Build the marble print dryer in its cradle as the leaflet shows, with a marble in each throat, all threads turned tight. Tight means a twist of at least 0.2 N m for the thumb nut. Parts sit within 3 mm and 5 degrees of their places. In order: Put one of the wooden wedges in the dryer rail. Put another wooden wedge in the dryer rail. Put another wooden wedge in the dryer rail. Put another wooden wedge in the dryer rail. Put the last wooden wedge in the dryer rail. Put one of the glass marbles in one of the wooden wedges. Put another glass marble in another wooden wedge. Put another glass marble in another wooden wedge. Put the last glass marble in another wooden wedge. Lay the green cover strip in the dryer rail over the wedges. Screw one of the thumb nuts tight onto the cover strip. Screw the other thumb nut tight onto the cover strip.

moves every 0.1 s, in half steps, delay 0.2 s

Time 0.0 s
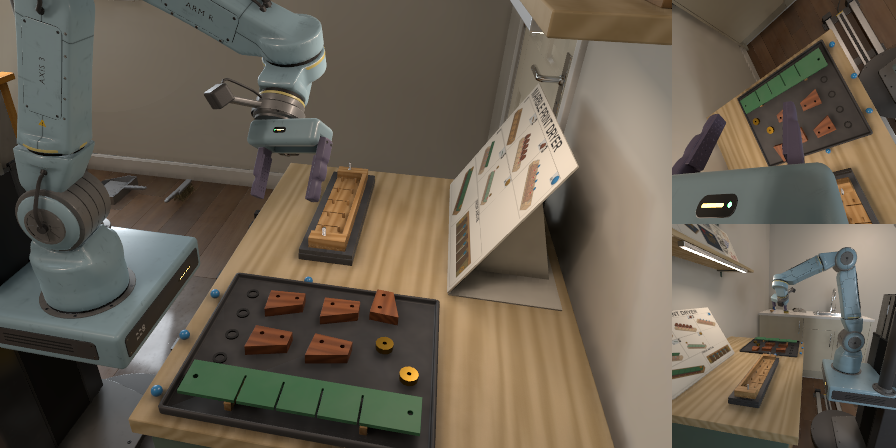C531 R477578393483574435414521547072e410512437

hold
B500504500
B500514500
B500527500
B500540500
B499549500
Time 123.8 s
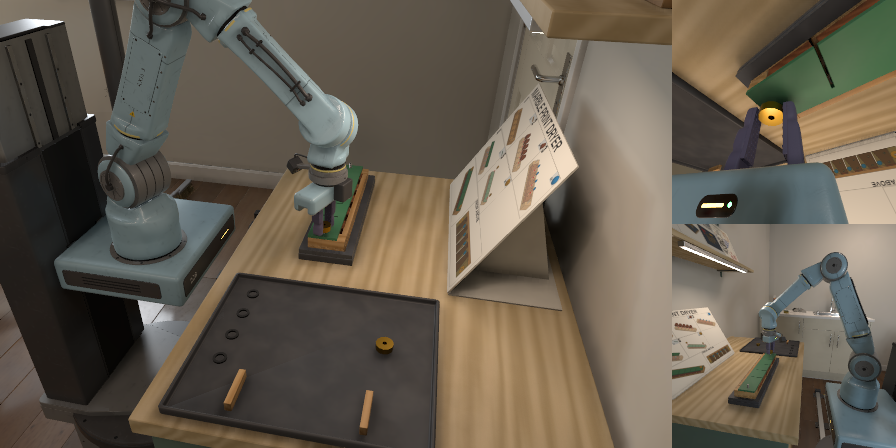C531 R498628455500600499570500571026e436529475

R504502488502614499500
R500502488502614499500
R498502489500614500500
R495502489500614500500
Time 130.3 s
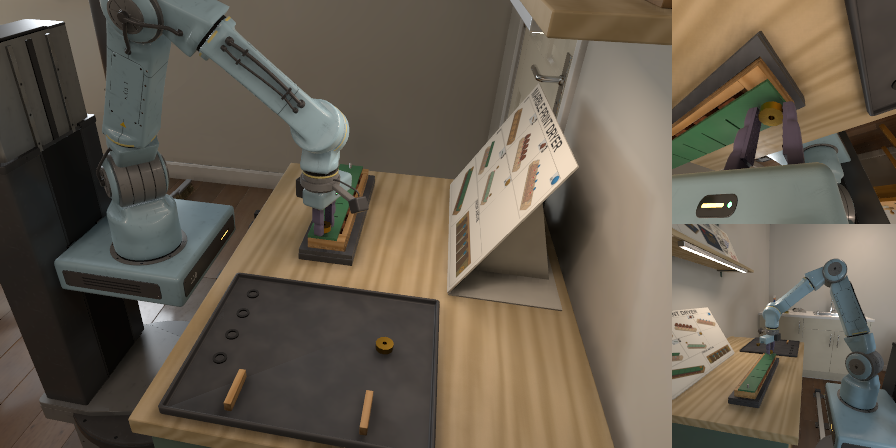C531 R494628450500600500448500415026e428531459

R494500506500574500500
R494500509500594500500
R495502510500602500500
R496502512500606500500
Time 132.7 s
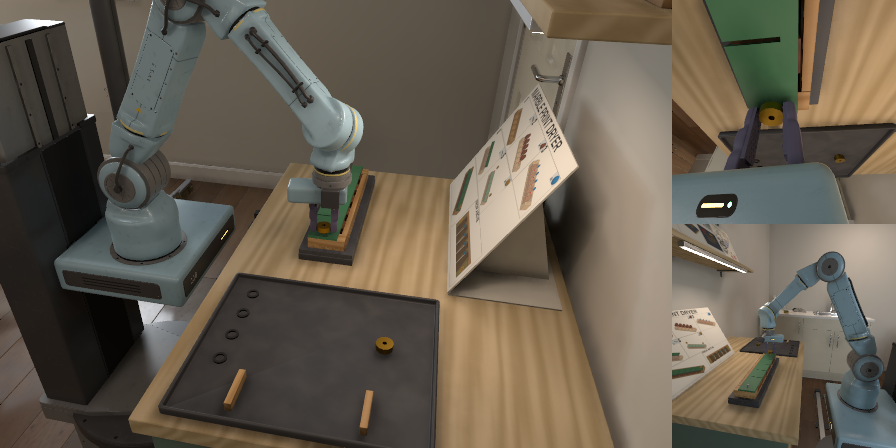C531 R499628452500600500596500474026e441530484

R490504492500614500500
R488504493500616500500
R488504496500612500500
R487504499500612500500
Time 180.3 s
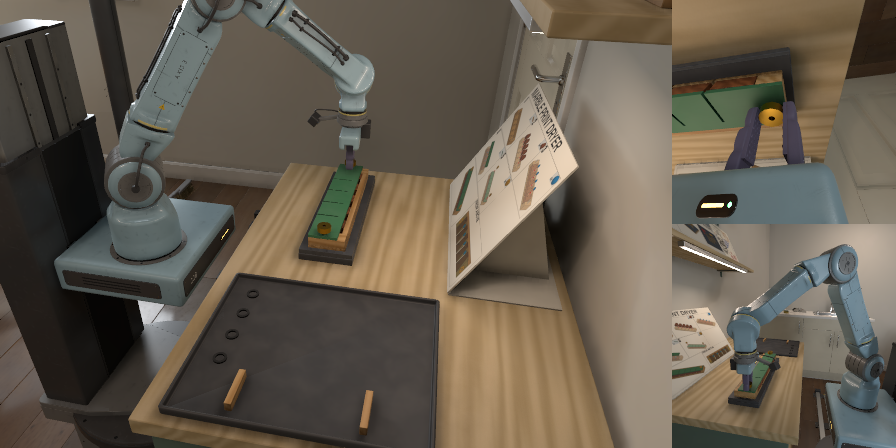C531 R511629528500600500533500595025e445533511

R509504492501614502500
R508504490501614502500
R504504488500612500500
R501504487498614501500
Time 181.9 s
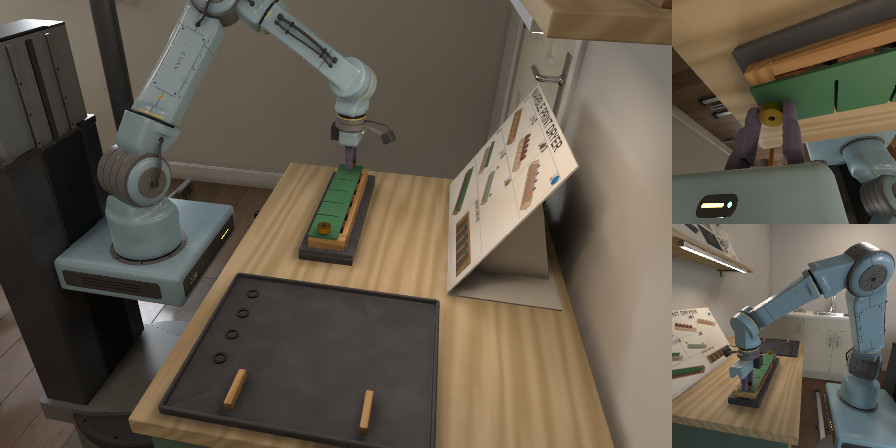C531 R510629522500600500470500404025e439541539

hold
R499506498500500500512e503506508
R500506496500494500500e503510512
R503506493498462501500e506504498
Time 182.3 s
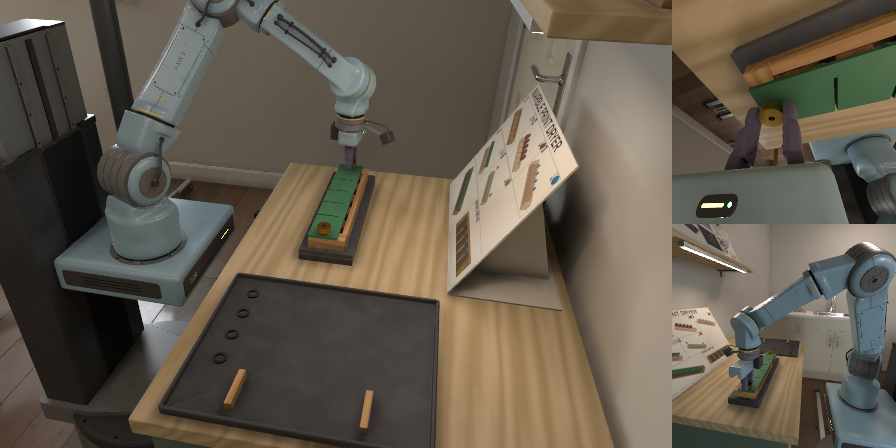C531 R510629522501600500469501405025e439541540

R508502495500428500500
R512500497500404500500e514480448
R515498502500392500500
R516498506500386500500
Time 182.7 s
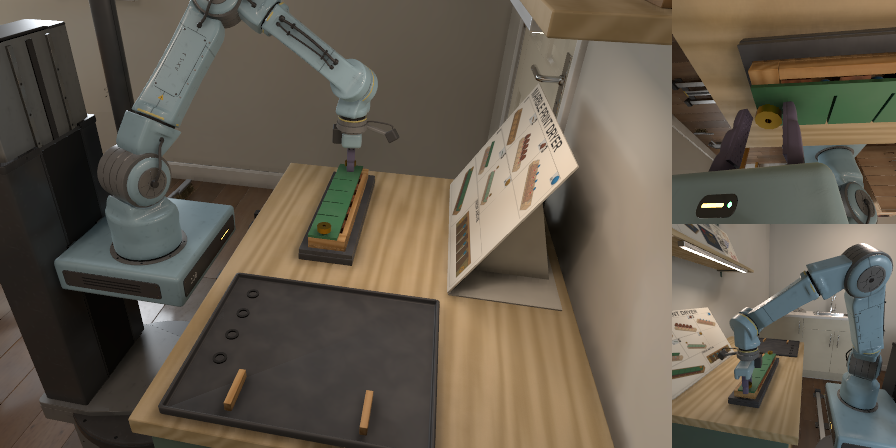C531 R511629521500600500516500401037e440540535

R514500510502386499500
R510500512502388499500
R509498514500388500500
R505500516500386500500
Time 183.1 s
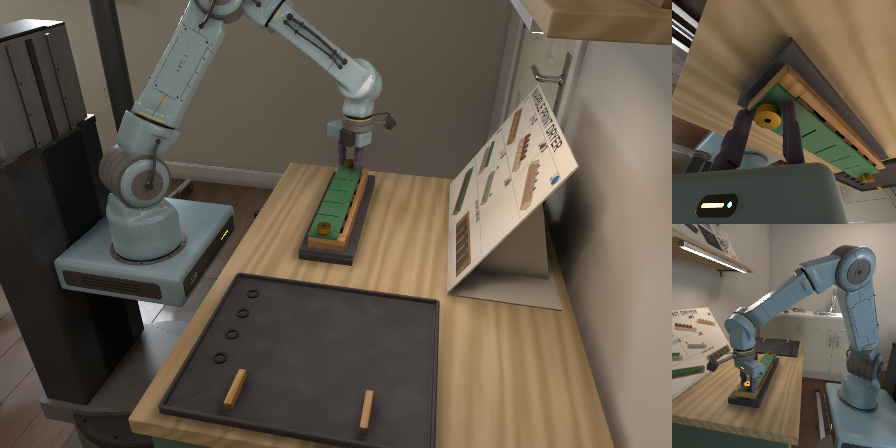C531 R514629523500600500585500447037e443537526

R502500518500384500500
R496500517500386500500
R494500516500388500500
R491500513500388500500
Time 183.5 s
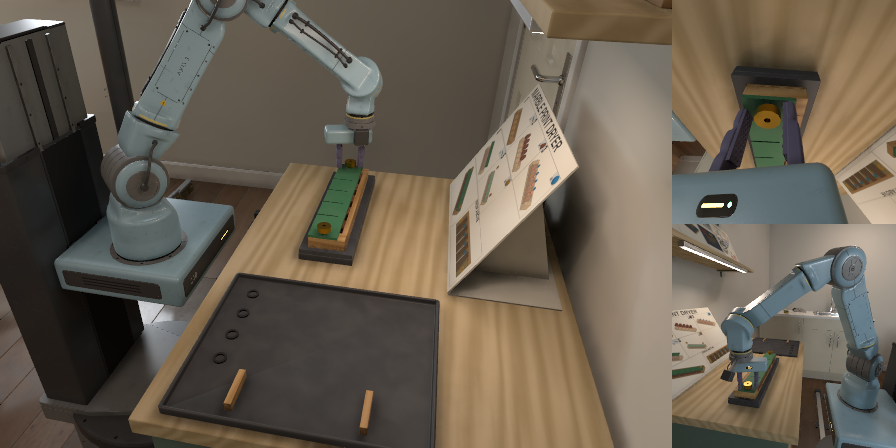C531 R514629526500600500595500531037e445536519

R489500512500386500500
R485500510500386500500
R484500505500386500500
R484498501500386500500
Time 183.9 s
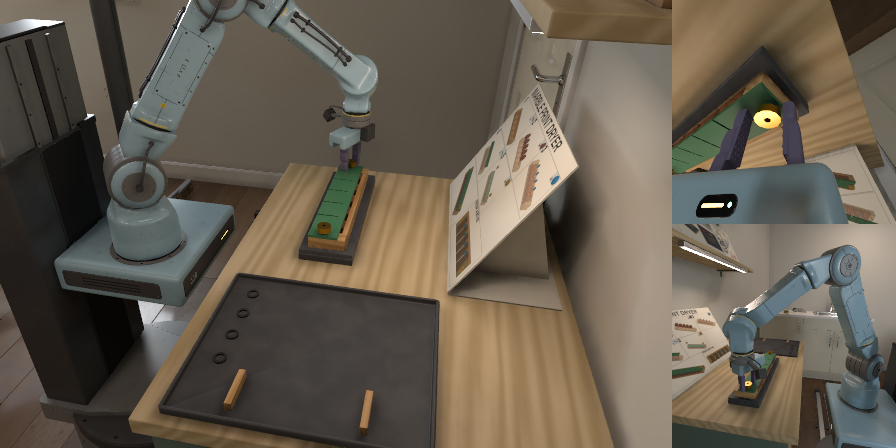C531 R512629529500600500539500592037e445534514

R483498499500388500500
R483500496500388500500
R486500492500390500500
R488500489500392500500
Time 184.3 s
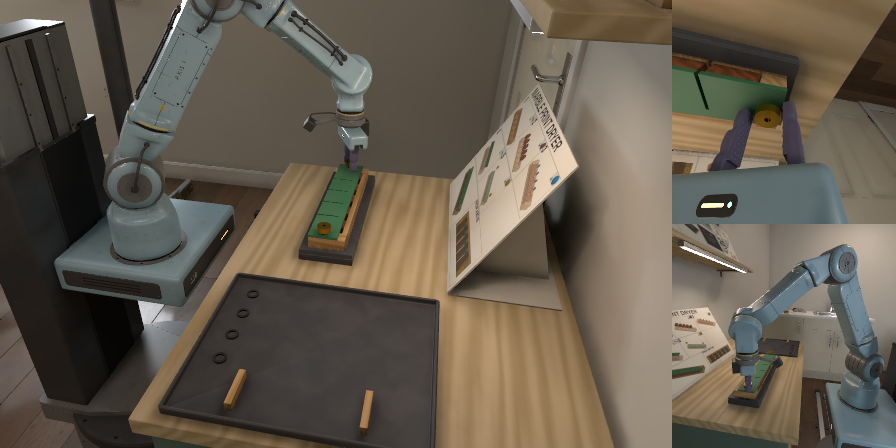C531 R509629529500600500455500589037e444533507

R490500488502394499500
R493500485502394499500
R496500483500394500500
R499500484500396500500
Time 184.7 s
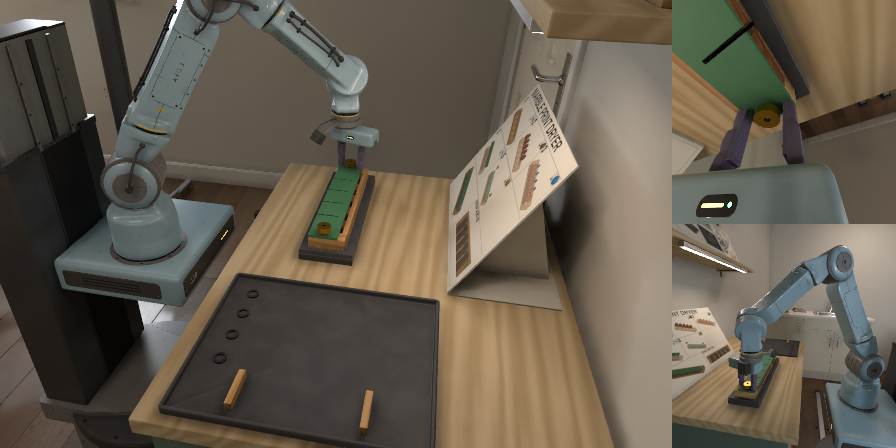C531 R506629526500600500405500530037e444532501

R502500485500396500500
R505498485500396500500
R509500487500396500500
R511500488500398500500
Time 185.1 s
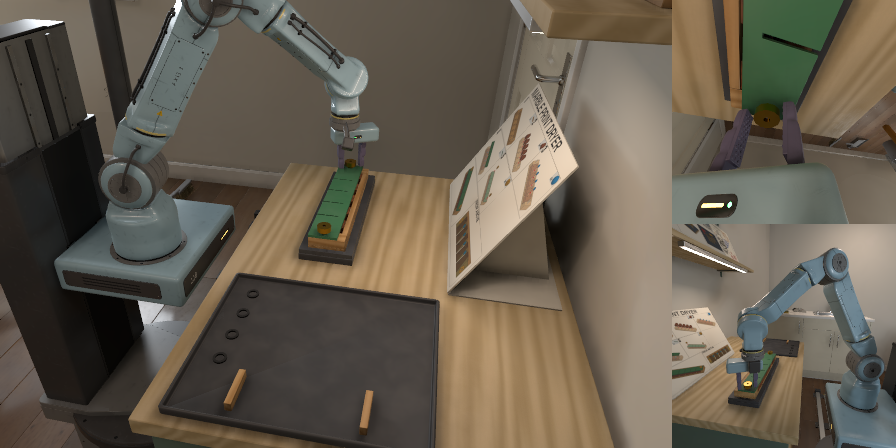C531 R507629523500600500412500452037e446532494

R515500490500396500500
R515500493500396500500e517510478
R513502499500402500500e517510482
R512500504500416500500
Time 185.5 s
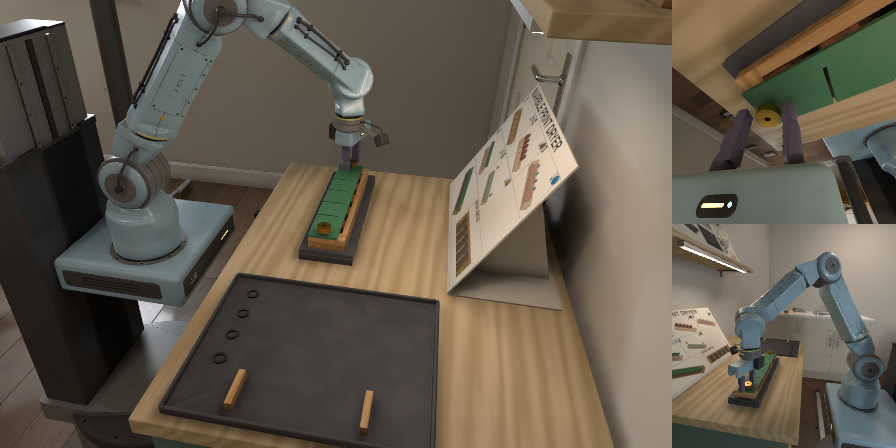C531 R509629521500600500471500404037e449534488

R506500506500454500500
R500500504501486502463
hold
hold
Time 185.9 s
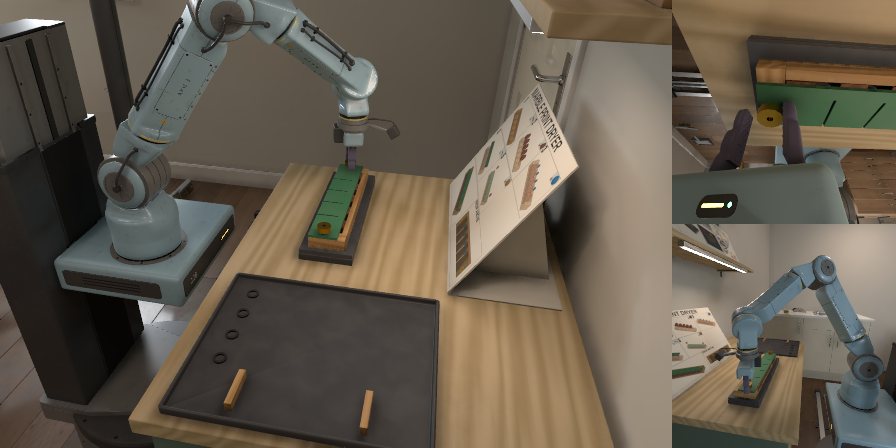C531 R511629522500600500510500401036e451536486

hold
hold
hold
hold
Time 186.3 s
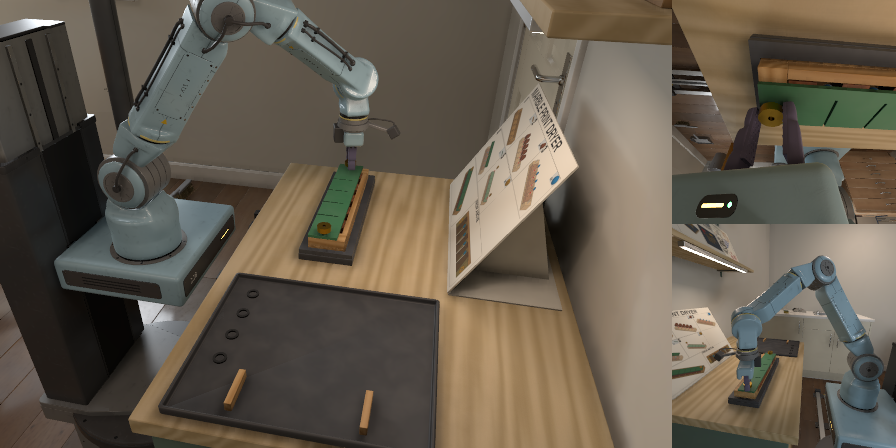C531 R511629522499600500510500401026e451536486

hold
R497500499500536500500
R493500500500572500500
R489500502500592500500
R489500505500602500500
R490500506500606500500
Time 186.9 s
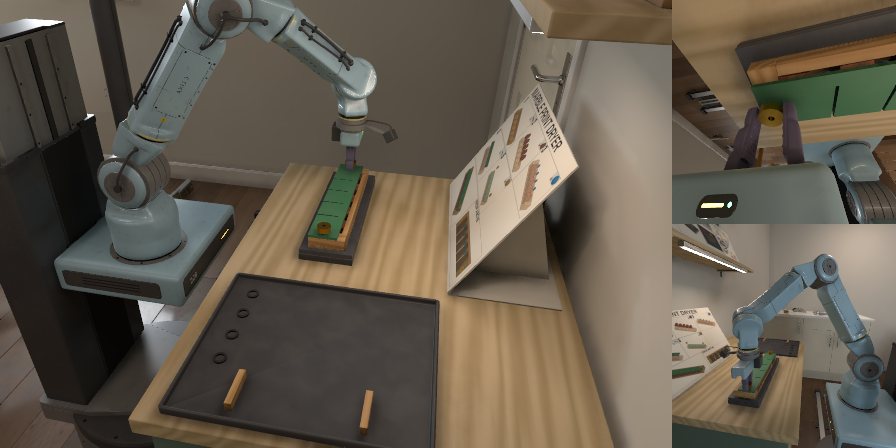C531 R510629522500600500466500406026e449534489

R491502508500606500500
R492502510498606501500
R495502510498606501500
R496502512500606500500
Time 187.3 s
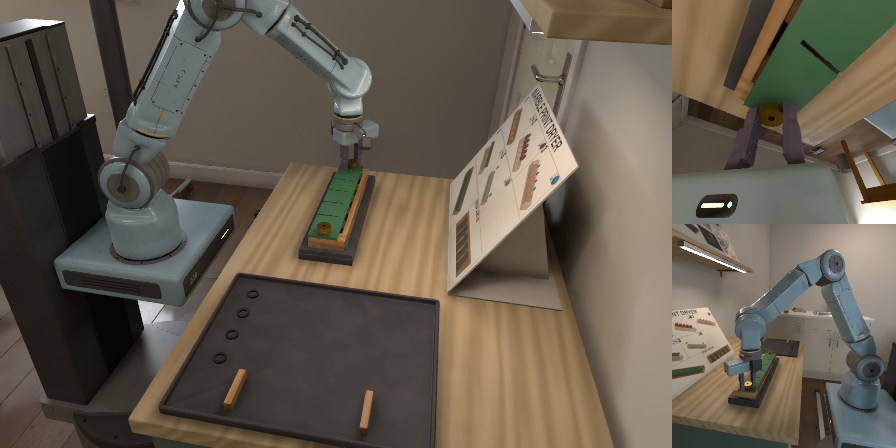C531 R508629524500600500409500459026e446532495

R499502513500606500500
R500502512498606501500
R505502511498606501500
R506502510501608502500
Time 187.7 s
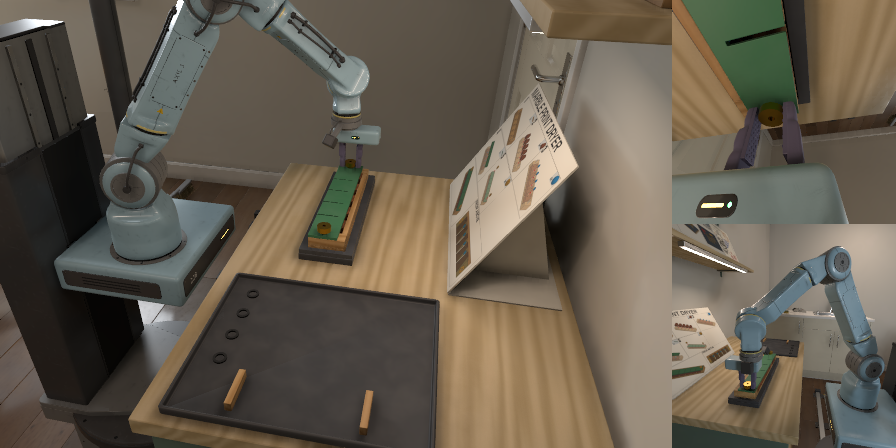C531 R508629526500600500407500537026e445532501

R508502509501610502500
R510502508501612502500
R510502505500612500500
R511502502500610500500
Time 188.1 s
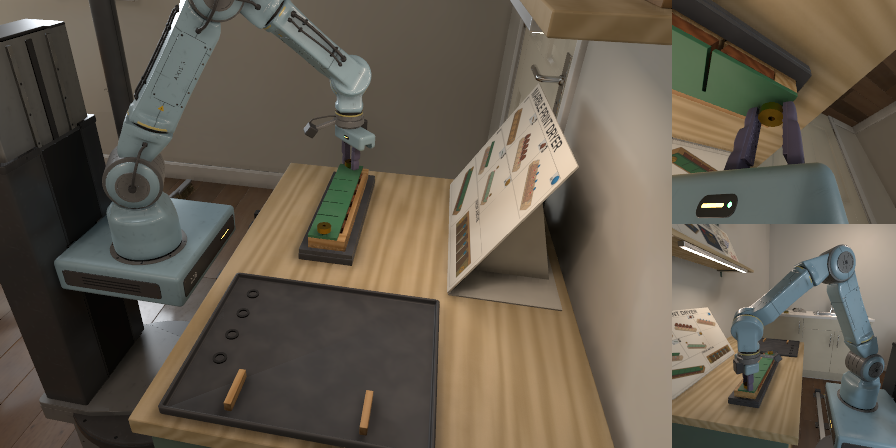C531 R509629528500600500465500594025e445532507

R512502500501612502500
R512504497501612502500
R511504495501610502500e500508533
R510504494500612500500
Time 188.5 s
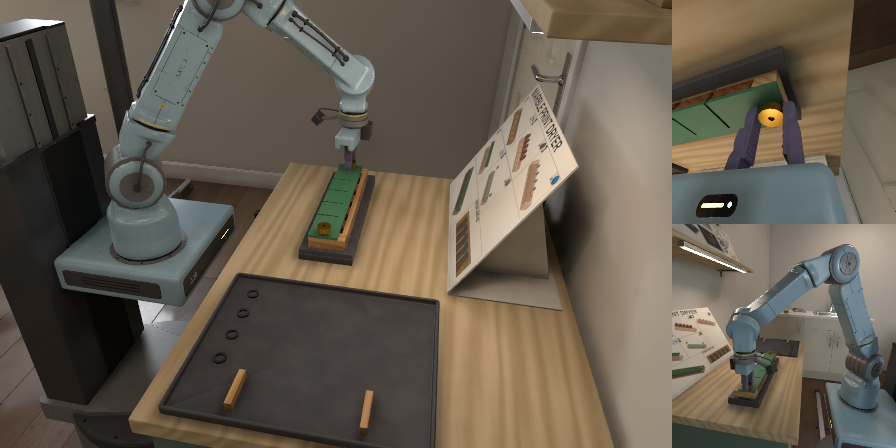C531 R512629528500600500546500589025e445534513

R508504490498610501500
R505504490500612500500
R504504488500610500500
R501504487500612500500
